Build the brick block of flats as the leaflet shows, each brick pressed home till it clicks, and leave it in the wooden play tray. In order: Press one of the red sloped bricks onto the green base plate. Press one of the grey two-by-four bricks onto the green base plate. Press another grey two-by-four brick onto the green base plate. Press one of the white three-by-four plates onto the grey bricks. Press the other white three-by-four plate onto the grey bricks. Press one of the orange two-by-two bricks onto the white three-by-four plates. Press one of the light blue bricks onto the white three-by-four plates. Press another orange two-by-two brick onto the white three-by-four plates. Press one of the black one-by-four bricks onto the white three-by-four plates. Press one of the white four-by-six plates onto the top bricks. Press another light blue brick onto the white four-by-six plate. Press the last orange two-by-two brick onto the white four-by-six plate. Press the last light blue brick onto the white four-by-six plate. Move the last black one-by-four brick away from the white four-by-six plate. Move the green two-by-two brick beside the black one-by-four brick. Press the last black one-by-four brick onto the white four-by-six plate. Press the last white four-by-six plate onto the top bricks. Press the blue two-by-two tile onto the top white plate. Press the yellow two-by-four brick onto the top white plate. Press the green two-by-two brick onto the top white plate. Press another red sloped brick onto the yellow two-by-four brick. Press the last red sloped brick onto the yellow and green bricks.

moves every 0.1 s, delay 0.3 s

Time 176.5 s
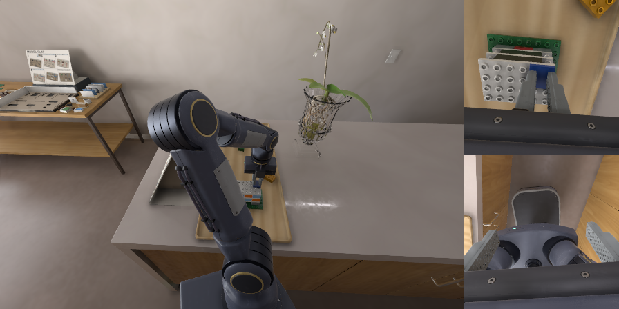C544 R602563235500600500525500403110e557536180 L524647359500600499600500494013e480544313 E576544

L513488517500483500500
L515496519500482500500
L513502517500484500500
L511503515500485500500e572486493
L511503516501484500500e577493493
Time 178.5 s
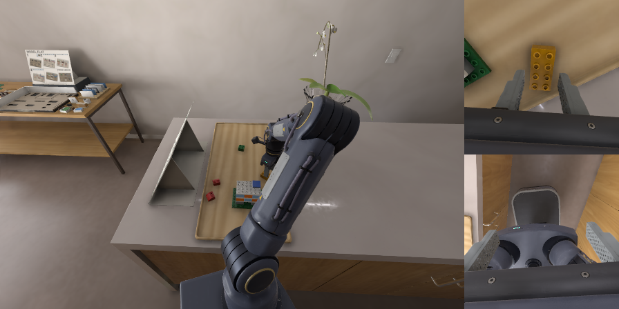C544 R602562235500600500525500403110e556536179 L541659383500600499562501579042e545551323 E576544

L499505499500500499460
L500501499501500499460
L500500499501500500460
hold
hold
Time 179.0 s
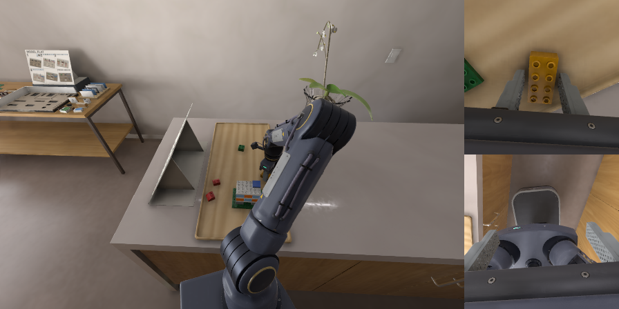C544 R601562235500600500525500403110e556536179 L541667383500600499562501579042e546555326 E576544

L499499499500500500469
hold
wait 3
L499497498
L499486498
L499474498500499500500
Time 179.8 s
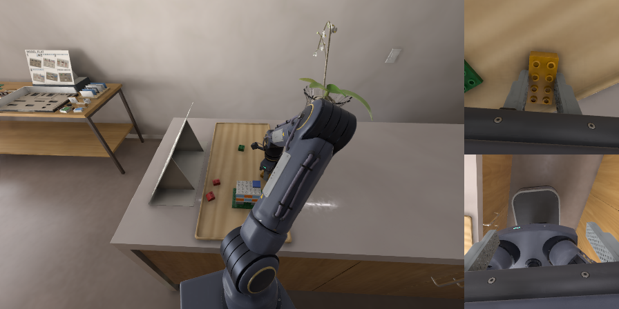C544 R601562235500600500525500403110e556536179 L541667383500600500562500579031e547555326 E576544

L495465494500494500500
L489460487500489500500
L483462479500486500500
L478467473500485500500
L476472470499485500500
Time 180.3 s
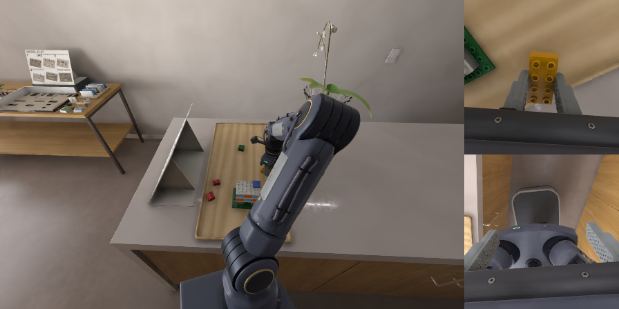C544 R601562235500600500525500403110e556536179 L540655381500600500557500582031e543550321 E576544

L475479469499486500500
L475484469499486501500
L474488466499485501500e519497465
L471493463500484501500
L472501465500485501500
